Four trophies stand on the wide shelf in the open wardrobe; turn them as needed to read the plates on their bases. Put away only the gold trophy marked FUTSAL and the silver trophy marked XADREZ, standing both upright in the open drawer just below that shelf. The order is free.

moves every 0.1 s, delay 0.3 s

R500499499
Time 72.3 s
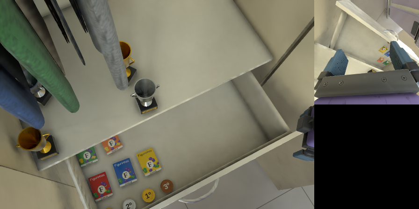C571 R592690295500600499468499405094e563558238

hold
R499501499500502501500
R496504500499506502500
R494506502498510504500
R491508504497513505500e508507509
R488511505496517507500e510509512
R485514505495520508500e510511515
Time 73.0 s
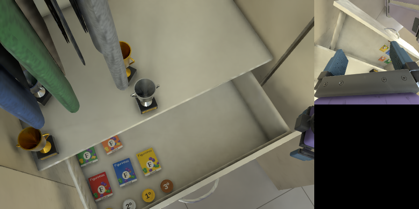C571 R591691295498600498462497407094e563559240

R481515506494524509500e512513516
R479516507492527510500e513516518
R476517509489529511500e515518520
R473518510487530512500e516521521
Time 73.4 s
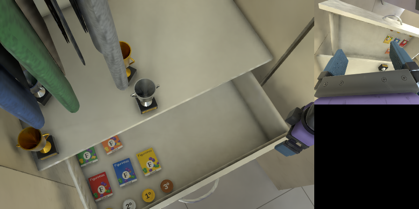C571 R585697298486599494439486422094e567563245

R472517510486531513500e517522521
R470516512484533514500e518524520
R467515513481534514500e518527521
R467513514479533514500e518528520
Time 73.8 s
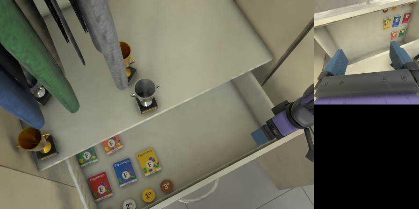C571 R574705303465593488416463460094e573571254

R467511516477532515500e519529519
R468508517476531516500e519530518
R469506517475530517500e518531517
R471504517474528517500e518531515
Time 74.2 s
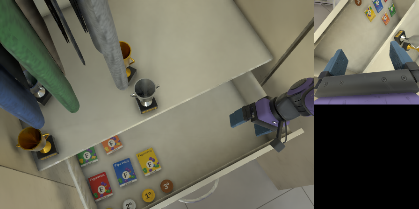C571 R559712309440579486420442518094e580582263

R473502518473525517500e517531514
R476500518474522517500e516530512
R479498517475519516500e515529510
R483497517476516516500e513527509
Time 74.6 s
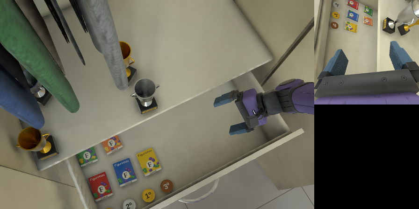C571 R546715317417556490455445570094e587595270

R486497516478514515500e512526508
R489497514480512514500e511523506
R492496512484510512500e509519504
R494496510486508510500e507516503
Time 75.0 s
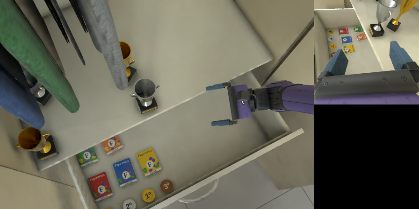C571 R537714326405531498488471595094e593607275

R496497507489506508500
R497497505492504506500
R498498503496502504500
hold
